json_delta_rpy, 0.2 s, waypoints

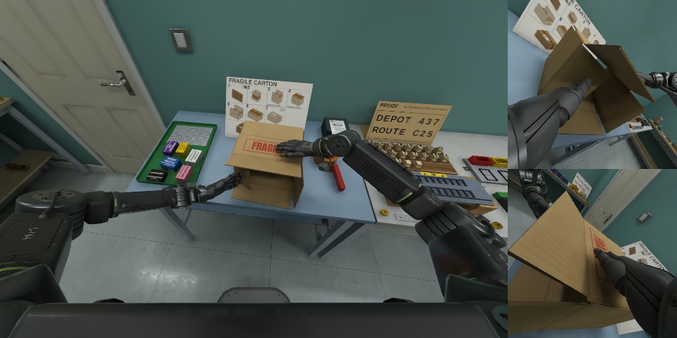R 558 -154 1015, 8 11 -99, 61 78 14, 24, tips 47 87 62, 22 120 81, 1 129 86, -15 122 82, -34 103 71. L 457 55 968, -33 -94 -10, -93 31 18, 24, tips 47 -87 63, 22 -120 81, 4 -128 87, -15 -120 84, -33 -104 71. Base. Head 0 52. Camera 126 1 1530, 61 0 -79, 0 -100 0

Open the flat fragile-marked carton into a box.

{"right": {"position": {"x": -0.6, "y": -0.7, "z": -6.0}, "rotation": {"roll": -1.2, "pitch": 1.3, "yaw": 0.2}, "grip": 0.12, "thumb": {"thumb_x": 0.3, "thumb_y": -0.3, "thumb_z": 0.0}, "index": {"index_x": 0.0, "index_y": 0.0, "index_z": -0.1}, "middle": {"middle_x": 5.0, "middle_y": -10.0, "middle_z": 10.0}, "ring": {"ring_x": 0.0, "ring_y": -0.1, "ring_z": 0.1}, "little": {"little_x": 0.1, "little_y": -0.1, "little_z": 0.1}}, "left": {"position": {"x": 42.7, "y": -41.7, "z": 0.3}, "rotation": {"roll": 0.0, "pitch": 0.1, "yaw": 15.0}, "grip": 0.31, "thumb": {"thumb_x": -0.3, "thumb_y": -0.2, "thumb_z": 0.6}, "index": {"index_x": 0.6, "index_y": 0.4, "index_z": 0.8}, "middle": {"middle_x": -0.3, "middle_y": -1.3, "middle_z": -1.5}, "ring": {"ring_x": -0.3, "ring_y": -1.5, "ring_z": -2.3}, "little": {"little_x": -0.8, "little_y": -0.7, "little_z": -1.5}}, "base": {"forward": 0.1, "left": -0.1, "turn_left": 0.0}, "head": {"pan": 0.1, "tilt": 0.0}}
